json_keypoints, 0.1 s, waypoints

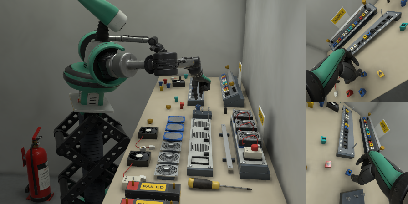R 512 -129 940, 1 1 -100, 76 65 1, 22, tips 15 21 124, 15 73 126, 6 43 74, -10 40 66, -21 39 60. L 502 298 957, 0 0 -100, -86 51 0, 4, tips 16 -33 123, 16 -61 124, 6 -43 73, -10 -40 65, -21 -39 59. Base. Camera -239 -1830 1509, 27 91 -31, 96 -29 -1
{"right": {"points": [510.5, -130.0, 1060.5, 495.8, -143.0, 940.2, 527.9, -115.6, 940.7], "thumb": [15.3, 20.9, 124.3], "index": [15.0, 72.8, 125.7], "middle": [5.8, 43.4, 74.3], "ring": [-9.8, 40.1, 66.1], "little": [-21.0, 38.9, 60.0]}, "left": {"points": [502.2, 297.9, 1077.4, 491.6, 303.7, 957.4, 512.1, 291.7, 957.4], "thumb": [15.7, -33.3, 122.6], "index": [16.1, -61.0, 123.6], "middle": [6.3, -43.2, 73.1], "ring": [-10.0, -40.2, 65.3], "little": [-21.5, -39.3, 58.9]}, "base": [0.0, 0.0, 0.000]}

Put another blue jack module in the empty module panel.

{"right": {"points": [510.8, -131.4, 1059.4, 495.9, -144.4, 939.1, 528.4, -116.8, 939.7], "thumb": [15.4, 19.4, 124.3], "index": [15.5, 72.0, 125.6], "middle": [5.7, 43.5, 74.5], "ring": [-9.8, 40.3, 65.3], "little": [-20.8, 38.8, 60.1]}, "left": {"points": [503.1, 319.8, 1061.6, 489.8, 330.6, 941.5, 517.6, 307.8, 941.7], "thumb": [14.8, -24.8, 124.7], "index": [15.3, -69.3, 125.7], "middle": [6.2, -43.2, 74.7], "ring": [-10.0, -40.2, 66.0], "little": [-21.4, -39.5, 59.7]}, "base": [0.9, -0.5, 0.000]}
